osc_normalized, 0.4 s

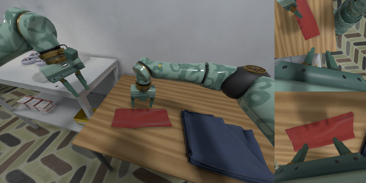R 534 -25 893, 1 0 -100, -2 -100 -1, 82. L 486 225 1032, -6 -25 -97, -82 56 -9, 36. Base. Head 0 40. Camera 204 0 1264, 77 0 -64, 0 -100 0

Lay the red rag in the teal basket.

[-0.037, 0.017, -0.308, 0.000, 0.002, 0.015, -0.50, 0.000, 0.000, 0.000, 0.000, 0.000, 0.000, 0.34, 0.000, 0.000, 0.000, 0.000, 0.000]
